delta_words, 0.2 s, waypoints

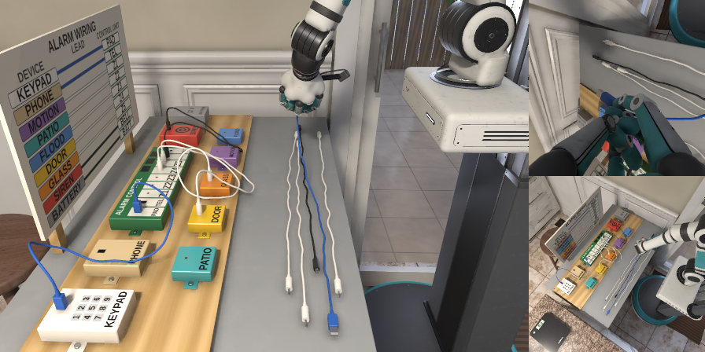R 80 389 1045, -6 81 59, -71 38 -60, 15, tips 0 32 88, 6 -4 143, -4 -9 126, -5 3 142, 18 4 104. Base. Camera 1377, -1 49 87, 100 1 0

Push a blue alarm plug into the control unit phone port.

R left 35 up 40 near 27 tipnear 6 cw 4 tipleft 1 open 6t500496513i487507490m492493486r510492491l503502490
